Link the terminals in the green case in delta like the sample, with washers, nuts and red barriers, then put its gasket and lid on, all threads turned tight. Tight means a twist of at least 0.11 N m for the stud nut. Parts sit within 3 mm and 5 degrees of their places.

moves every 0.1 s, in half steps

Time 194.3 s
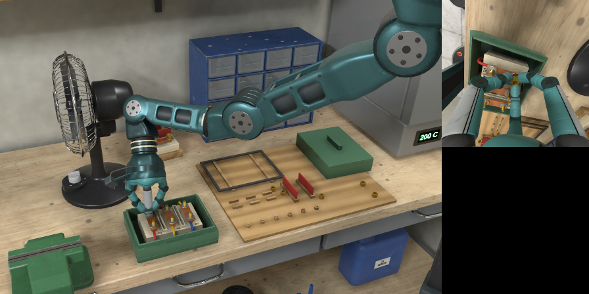C531 R458686485499600500476499597011t500486651i512507651m488507652e514615477

R498498498498504500500
R498498500500552500500i485491491m516491490
R500498500502584500500t500511493m517490489
R500498500500604500500t500512494i485492491
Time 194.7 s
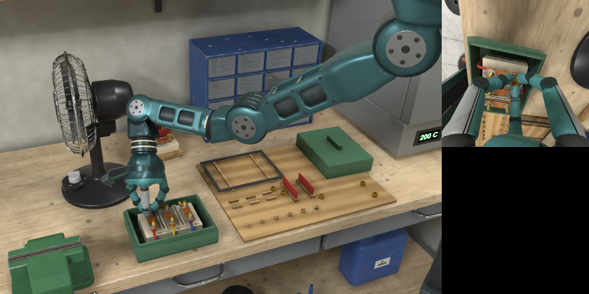C531 R458686485500600500502500600009t500488651i510506651m488507651e519621476

R500498500500616500500t500510495i487493492m514492491
R500498498500624502500t500504498i494497497m506497497
R500498498500620502500t500499500i500500499m499500500
R500498498500546502500i501500500
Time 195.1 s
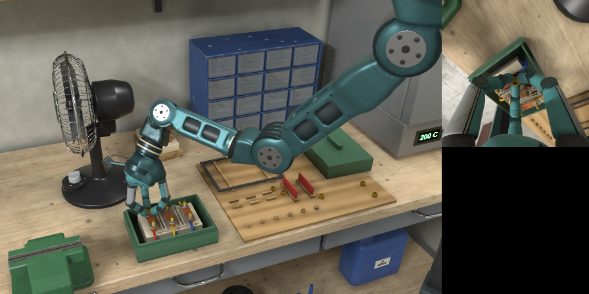C531 R458686485500600500575500566011t500487651i512507651m488507652e532634470

R500498498500452500500t500498500i501501500m499501500
R500500500500392498500t500498500i501500500m498501500
R498502502500376500500t500498501i501501501m500500501
R498500500500384500500t500498501m503498501
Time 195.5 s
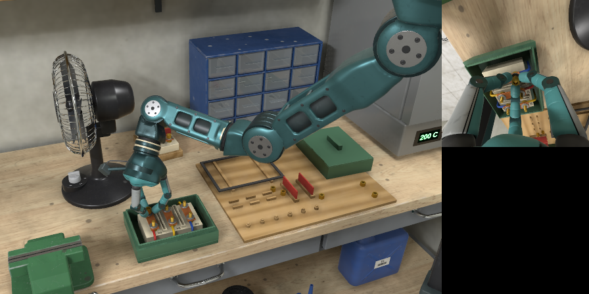C531 R458686485500600501530499595016t500484652i514508652m486508652e524627475

R500498498500394500500t500501500i498499499m502499499
R500498498500412500500t500507497i491495495m508495495
R500498498498448500500t500512494i484491491m515492490
R498498500498494500500t500512493i484491490m516491489
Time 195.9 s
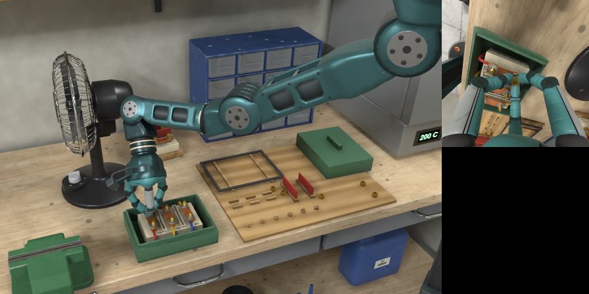C531 R458686485500600500471500596010t500487651i511506651m488507651e513613477

R498498500500546500500t500510495
R500498500502582500500i486492492m515491491
R500498500502604500500t500509495i487493492m514492491
R500498500500616500500
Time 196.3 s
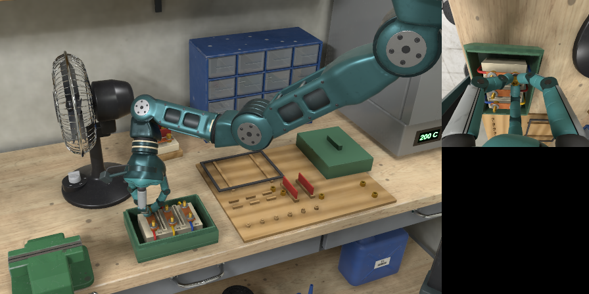C531 R458686485500600501518499598009t500487650i511506650m488507651e522624475

R500498498500624502500t500504498i494497497m507496497
R500498498500624502500t500499500i500500499m499500500
R500498498500556502500t500499500i501500500
R500498498500460500500t500498500i501501500m499501500
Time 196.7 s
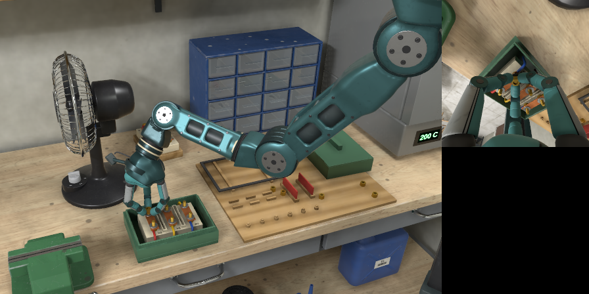C531 R458686485500600500579500562012t500486651i512507651m487508651e533635470

R500500500500394500500t500498500
R498502502500376500500t500497502i502501501m499501501
R498502500498382500500t500501502i502501501m498501501
R500498498498394500500
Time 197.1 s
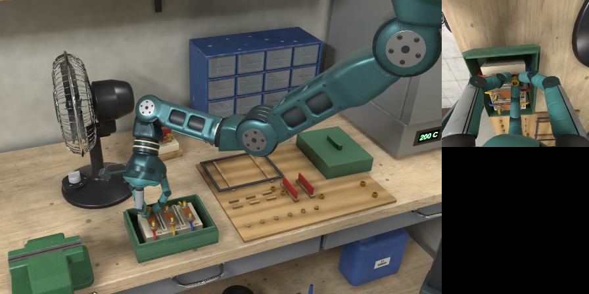C531 R458687485500600500512500599016t500484652i514508652m485508652e521623476

R500498498500410500500t500505500
R500498498500446500500t500505500
R500498498500488500500t500502499i499499499m502499499
R502500502500540500500t500506496i492495496m509495496
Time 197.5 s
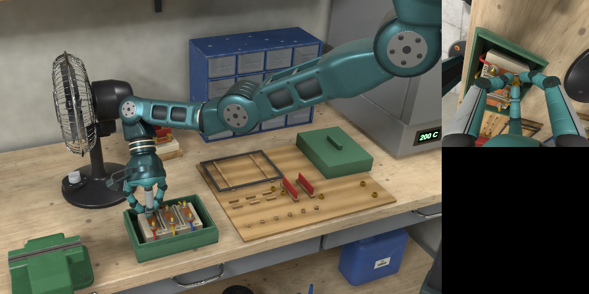C531 R458686484499600500472500596015t500488653i515509652m485509652e513613477

R502500502500578500500t500511493i485491492m516491491
R502500502500604500500t500509495i489494494m512493493
R500500500500616500500t500510495m512493494
R502498500500624500500t500505498i496497498m505497498
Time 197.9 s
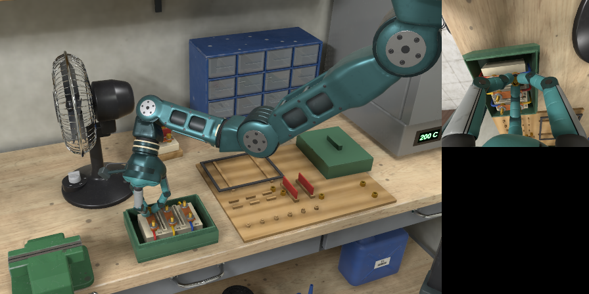C531 R458686485500600501537499593009t500488652i511506650m488507651e525628474

R502498500500624500500t500499500i501500500m499500500
R502498498500564502500t500499500
R502500498500470502500t500499500i501501500m498501500
R500502500500400500500t500498500i501501500m498501500
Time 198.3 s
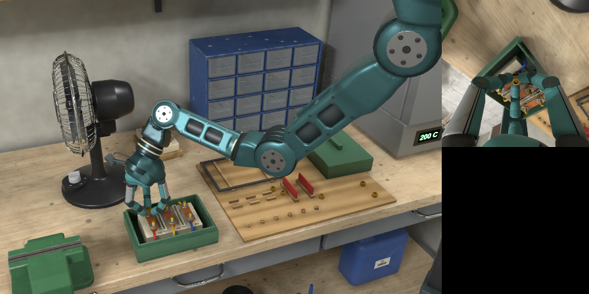C531 R458686484500600500571500571013t500486652i513508651m486508652e531634471

R498502502500376500500t500499500i503501501m499501501
R498500500500382500500m503498500
R500498498500394500500
R500498498500406500500m504498500
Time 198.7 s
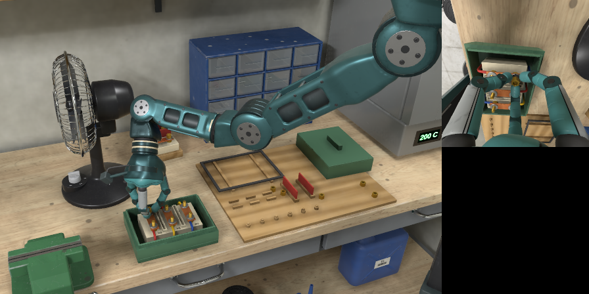C531 R458687485500600500497500600016t500485652i515509652m486508652e518620476

R500498498500440500500t500505498i495497498m505497497
R500498500500482500500t500510495i488493493m512493492
R498500500500536500500t500512494i485492492m515491490
R498500502500576500500t500507496i491495495m511493493
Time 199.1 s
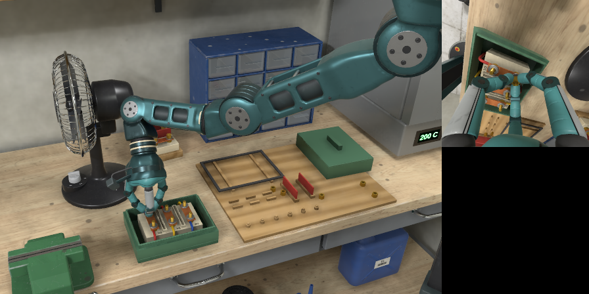C531 R458687484500600500480500598009t500488651i511507650m488507651e515615477

R500498500500602500500t500508496m512493493
R500498500500616500500t500510496i490494495m514492492
R500498500498596502500t500511494i488493493m515491490
R500498500498552502500t500512494i487493493m516490490
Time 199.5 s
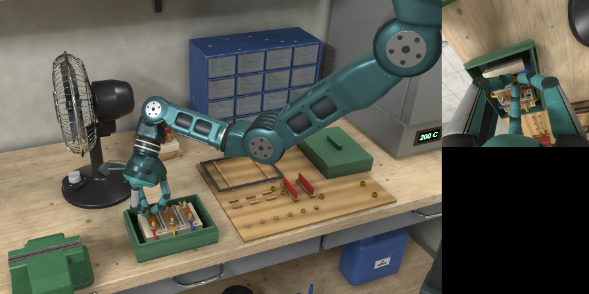C531 R458686484500600500550500587009t500488651i512507650m488507651e527630473

Rt500509495i489494494m513492492
Rt500507497i492496496m511493494
Rm511493494
Rt500507496
R500498500500508500500t500505497i494497497m508495495
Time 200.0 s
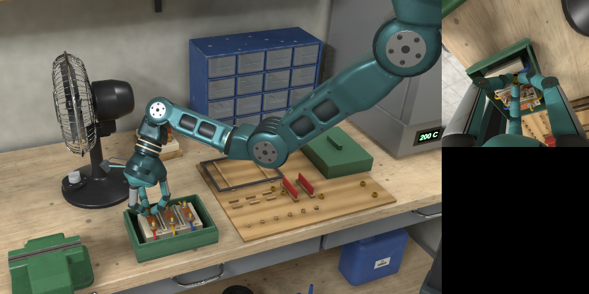C531 R458686485500600500555500583009t500488651i512507650m488507652e529631473

R500498500500548500500t500502499i498499499m503498499
R500498500500578500500t500499500i501500500m499500500
R500498498502522500500t500499500i501501500m499501500
R500500498502436500500t500498500i502501500m499501500
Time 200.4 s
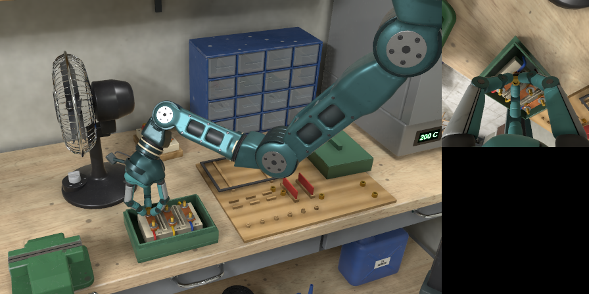C531 R458686484500600500577500564013t500486652i513508651m487508652e532635470

R500502500500384500500t500498500i502501500m498501500
R498502502498376500500t500501501i503501501m502499500
R498500502498386500500t500503501m504498500
R500498500500398500500t500499500i502501501m500500501
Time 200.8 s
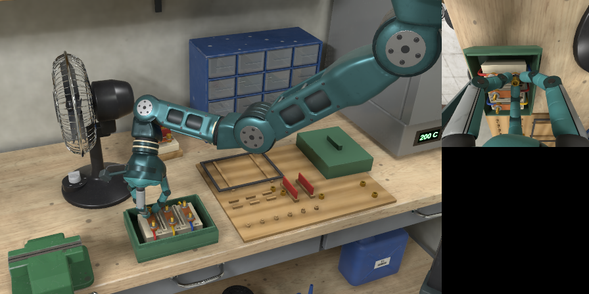C531 R458687485500600500507500600016t500486653i516509652m486508653e520622476

R500498498500420500500t500504497i494497498m507496496
R500498498500456500500t500510494i487492493m513492491
R500498500500504500500t500513494i484491492m516490490
R498498500500554500500t500512494i486492492m517490489
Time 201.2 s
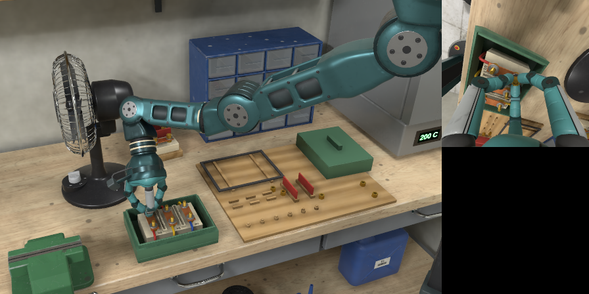C531 R458687484500600500474500597009t500488651i511507650m488507652e513613477

R498498500500588500500t500508497i492495496m513493493
R500498500500608500500t500509496i492495496m514492492
R500498500500618500500t500508497i492496496m512493494
R500500500500624500500t500503498i497498498m505497497
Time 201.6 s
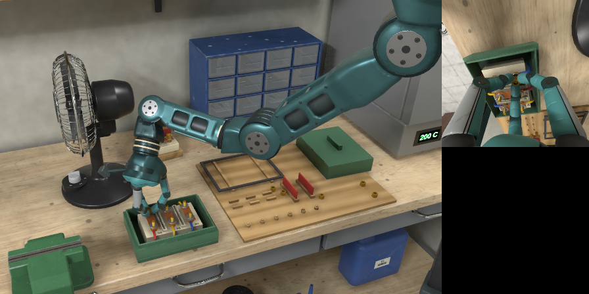C531 R458686485500600500543500590009t500488651i511507650m488507652e526628474

R500500500500614502500t500500499i500500499m499500500
R500498498500536502500t500499499i501500499
R502500498500444500500t500498500i501501500m499501500
R500500500500388498500t500498500i501501500m498501500
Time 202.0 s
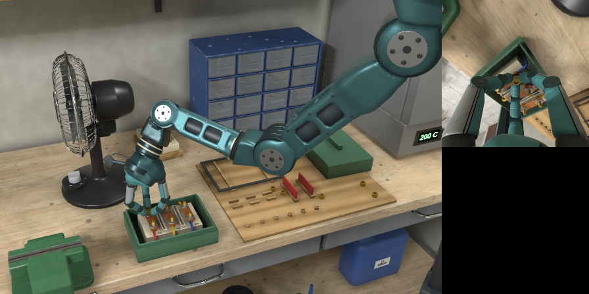C531 R458686484500600500566500575013t500486651i514508650m487508652e530633472

R498502502500376500500t500497501i504502502m501499500
R498500500500384500500m504498500
R500498498500396500500t500501500i500500501m503498498
R500496498500416500500t500507497i491495495m509495494
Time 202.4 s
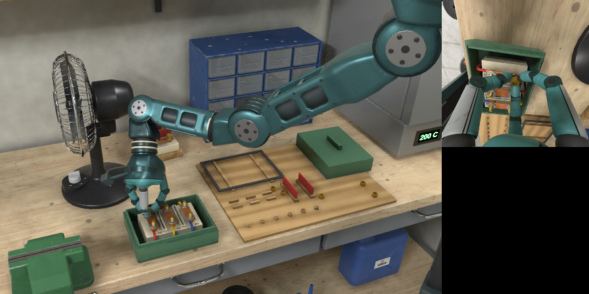C531 R458687485500600501491499600017t500484652i517510652m487507653e517618477

R500498498498452500500t500512494i484491491m515491490
R498498500500498500500t500512494i484491490m517490489
R498498500500550500500t500510495i487493493
R498498500500586500500t500508496i489494494m515491491
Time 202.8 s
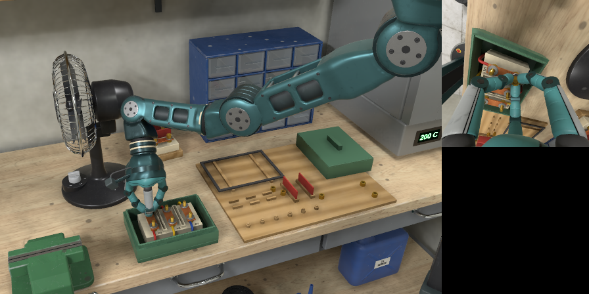C531 R458687485500600500484500599009t500488650i511506649m489507651e515616477

R498498500500608502500
R500498500500618502500i490494494m514492492
R500498500500624502500t500503499i496498498m506496497
R500498500500618500500t500499500i500500499m499500500
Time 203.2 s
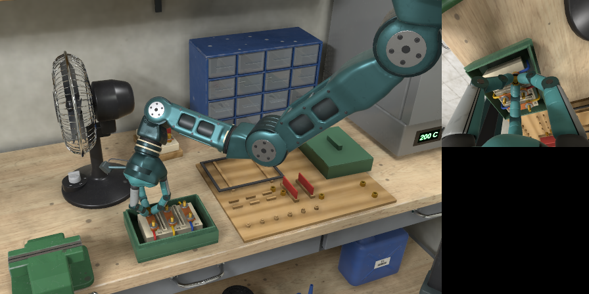C531 R458687485500600500560500580009t500487650i512507650m489507651e529632472

R500498498500546500500i501501500
R500500498500452500500t500499500i501501500m499501500
R500500500500392500500
R498500502500376500500t500496502i504502502m499500501
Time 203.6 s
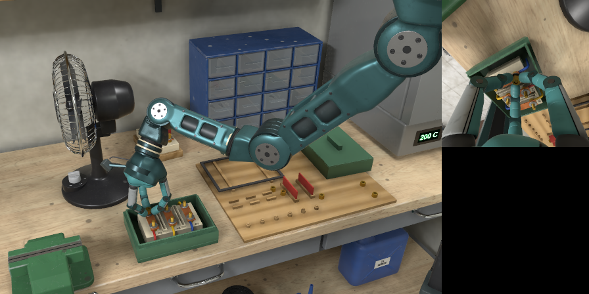C531 R458686484500600501551500586014t500486651i514508650m487508652e528630473

R498500502500384500500t500498501i502501501
R498500500500394500500t500504498i495497498m508496496
R500498498498412500500t500511495i486492493m515491491
R501496496498448500500t500513494i484491491m518490489
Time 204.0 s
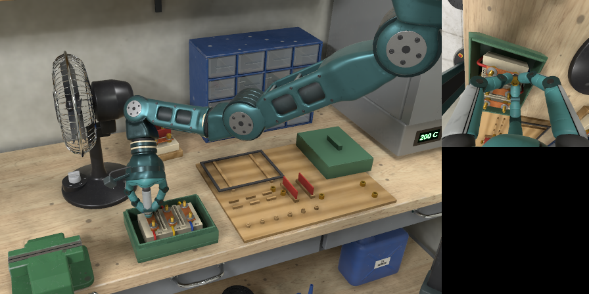C531 R458687485500600500478500598010t500487650i511507650m488507651e514614477

R498496498500494500500
R498498500502544500500
R500498500502582500500
R500496500500606500500
